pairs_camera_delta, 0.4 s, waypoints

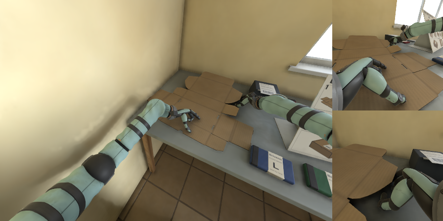R 404 -43 689, -55 29 78, 54 -59 60, 16, tips 14 20 90, 14 59 92, 5 36 63. L 133 66 566, 62 77 15, -61 59 -53, 57, tips 18 7 103, 13 -89 104, 5 -37 62. Base. Head -3 30. Camera 455, 1 -71 -71

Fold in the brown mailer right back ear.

R: position x=-44 y=-17 z=+20 rotation rx=+6.9 ry=-10.0 rz=+6.1 thumb thumb_x=+0 thumb_y=+0 thumb_z=+0 index index_x=+0 index_y=+0 index_z=-1 middle middle_x=+0 middle_y=+0 middle_z=+0 | L: position x=+2 y=+7 z=+5 rotation rx=+1.3 ry=+0.2 rz=-0.6 grip=-15 thumb thumb_x=-21 thumb_y=-5 thumb_z=-2 index index_x=+0 index_y=+0 index_z=+0 middle middle_x=+0 middle_y=+1 middle_z=+1 | base forward=+0 left=+0 turn_left=+0.0 | head pan=-0.2 tilt=+0.0
